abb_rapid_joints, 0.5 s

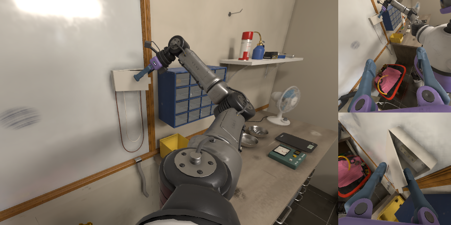R joints 91 114 -53 81 -72 76 -24, 299 -753 1288, 82 -9 -56, -10 -99 0, 40. L joints 77 28 -19 109 -56 86 -9, 336 88 1374, -22 -91 -34, -97 23 1, 100. Torso joints 268. Camera 56 -92 1395, 16 -91 -38, -99 -17 0
T_ROB_R: MoveAbsJ [90.8,114.0,-53.2,80.7,-72.3,76.3,-24.2], vmax, fine, tool0;
T_ROB_R: g_MoveTo 39.8;
T_ROB_L: MoveAbsJ [76.5,28.2,-19.4,109.3,-56.1,85.7,-9.0], vmax, fine, tool0;
T_ROB_L: g_MoveTo 100.0;
Set_torso [268.4];

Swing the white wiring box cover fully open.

T_ROB_R: MoveAbsJ [83.2,122.5,-49.2,107.7,-87.7,69.1,14.7], vmax, fine, tool0;
T_ROB_L: MoveAbsJ [76.8,28.1,-19.4,109.0,-56.1,85.8,-8.9], vmax, fine, tool0;
Set_torso [266.6];
